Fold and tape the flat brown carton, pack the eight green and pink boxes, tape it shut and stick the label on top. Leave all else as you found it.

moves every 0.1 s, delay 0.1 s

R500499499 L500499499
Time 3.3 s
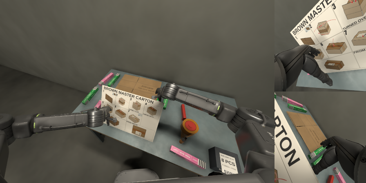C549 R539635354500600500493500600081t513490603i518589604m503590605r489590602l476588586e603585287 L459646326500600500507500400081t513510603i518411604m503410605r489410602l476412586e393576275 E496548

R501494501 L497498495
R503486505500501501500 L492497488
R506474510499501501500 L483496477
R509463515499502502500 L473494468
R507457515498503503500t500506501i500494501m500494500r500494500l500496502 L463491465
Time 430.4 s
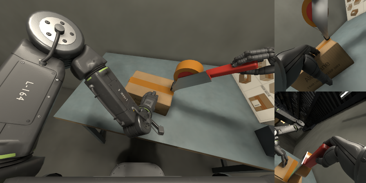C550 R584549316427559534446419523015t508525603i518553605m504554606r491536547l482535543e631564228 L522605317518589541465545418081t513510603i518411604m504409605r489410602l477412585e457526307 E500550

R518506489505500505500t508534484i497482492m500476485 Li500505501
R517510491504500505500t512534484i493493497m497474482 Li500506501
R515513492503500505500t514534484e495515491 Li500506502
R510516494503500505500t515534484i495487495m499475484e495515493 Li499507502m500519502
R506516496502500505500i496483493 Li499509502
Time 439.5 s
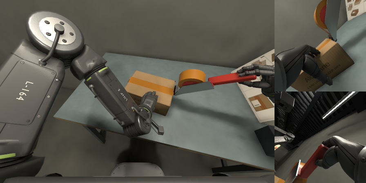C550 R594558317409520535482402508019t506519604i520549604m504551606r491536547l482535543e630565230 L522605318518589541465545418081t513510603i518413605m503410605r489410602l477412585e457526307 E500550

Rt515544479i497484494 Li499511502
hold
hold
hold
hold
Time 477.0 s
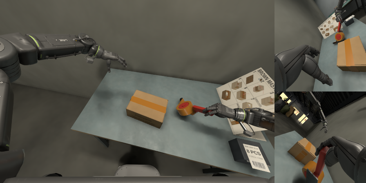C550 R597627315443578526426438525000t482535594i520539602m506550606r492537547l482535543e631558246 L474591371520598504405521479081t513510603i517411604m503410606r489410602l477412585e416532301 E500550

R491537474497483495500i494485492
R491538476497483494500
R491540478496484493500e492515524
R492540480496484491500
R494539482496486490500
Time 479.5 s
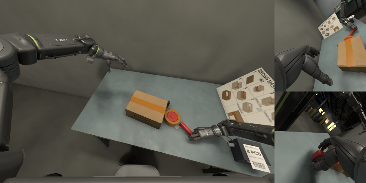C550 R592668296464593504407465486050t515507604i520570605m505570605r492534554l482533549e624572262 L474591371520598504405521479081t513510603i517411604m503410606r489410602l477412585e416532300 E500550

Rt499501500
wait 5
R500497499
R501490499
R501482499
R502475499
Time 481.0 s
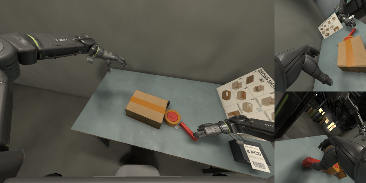C550 R594653295464593504407465486050t513508604i519570605m505570605r492534555l482533550e629563254 L474591371520598504405521479081t513510603i517411604m503410606r489410602l477412585e416532300 E500550

R502447499
R501446499
R501454499
R500465498
R500480499
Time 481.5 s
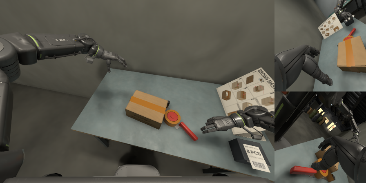C550 R595632295465593505407466486050t513508604i519570605m505570605r492534555l482533550e632555242 L474591371520598504405521479081t513510603i517411604m503410606r489410602l477412585e416532301 E500550

hold
R499497499
hold
hold
R499499499
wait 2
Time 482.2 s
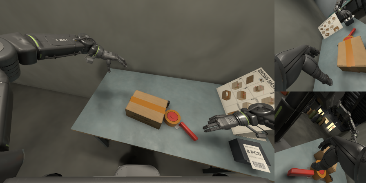C550 R595628295464593504407465486050t513508604i519570605m505570605r492534555l482533550e632554239 L474591371520598504405521479081t513510603i517411604m503410606r489410602l477412585e416532301 E500550

hold
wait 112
B498496500
B494487500
B489476500
B484466500
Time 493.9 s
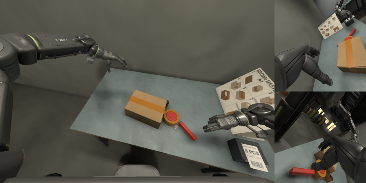C550 R596628295465593504407466486050t513508604i519570605m505570605r492534555l482533550e633554238 L474592371521598504405521479081t513510603i517411604m503410606r489410602l477412585e417532300 E500550

B480458500
B477451501
B475446501
B473443501
B472442500
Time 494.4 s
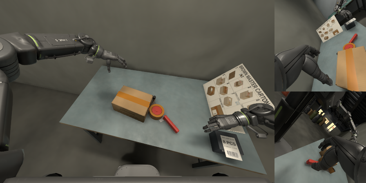C550 R595628295464593504407465486050t513508604i519570605m505570605r492534555l482533550e629554240 L474591371520598504405521479081t513510603i517411604m503410606r489410602l477412585e413532302 E500550

B473442500
B475445500
B477451501
B480458501
B484466500
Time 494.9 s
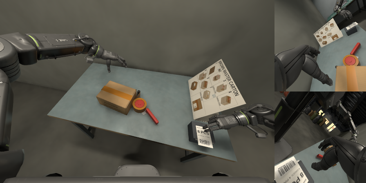C550 R595628296464593504408465486050t513508604i519570605m505570605r492534555l482533550e631554239 L473591371520598505404520479081t513510603i517411604m503410606r489410602l477412585e415532301 E500550

B488475500
B493486500
hold
hold
hold
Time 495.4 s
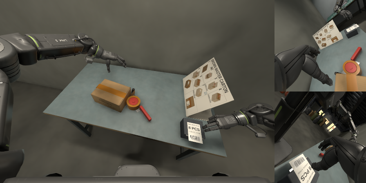C550 R594628296464593504407465486050t513508604i519570605m505570605r492534555l482533550e631554240 L473591371520598505405521479081t513510603i517411604m503410606r489410602l477412585e415532301 E500550

hold
hold
hold
hold
hold
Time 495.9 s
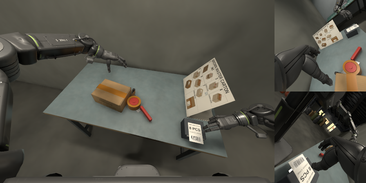C550 R595628295464593504407465486050t513508604i519570605m505570605r492534555l482533550e632554239 L474591371520598505404521479081t513510603i517411604m503410606r489410602l477412585e416532301 E500550

hold
hold
hold
hold
hold
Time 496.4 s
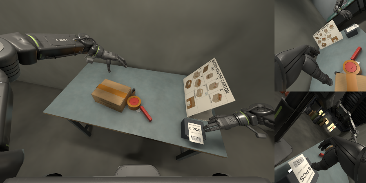C550 R595628295464593504407465486050t513508604i519570605m505570605r492534555l482533550e632554239 L474591371520598504405521479081t513510603i517411604m503410606r489410602l477412585e416532301 E500550

hold
hold
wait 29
R490501504500499499500
R480503509500497497500
R466506517501495495500
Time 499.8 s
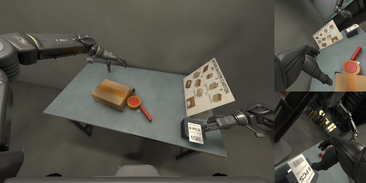C550 R594629296465593504407466485050t513508604i519570605m505570605r492534555l482533550e632554239 L474591371520598504405521479081t513510603i517411604m503410606r489410602l477412585e416532301 E500550

R455508524501493494500
R447510528501492493500
R443511529501491493500
R442511530501491492500
R442511530502492492500e477509557
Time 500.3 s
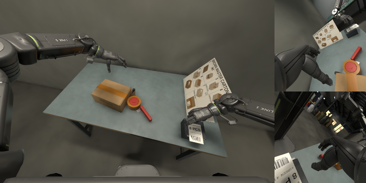C550 R574633307474596501407475474050t513508604i519570605m505570605r492534555l482533550e629558255 L474591371520598504405521479081t513510603i517411604m503410606r489410602l477412585e416532300 E500550

R442510530502492492500
R443511529502492492500
R443511529501491492500
R442511529501491492500
R442511530501491493500
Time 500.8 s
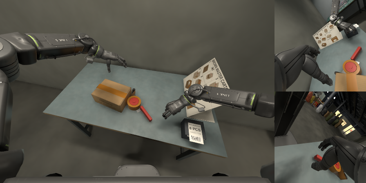C550 R549639321486599499409487461050t513508604i519570605m505570605r492534555l482533550e617562279 L474591371520598504405521479081t513510603i517411604m503410606r489410602l477412585e416532300 E500550

R443511530502491493500
R444511528502492493500
R448510526502493493500
R457508521501494494500
R469506516501495495500
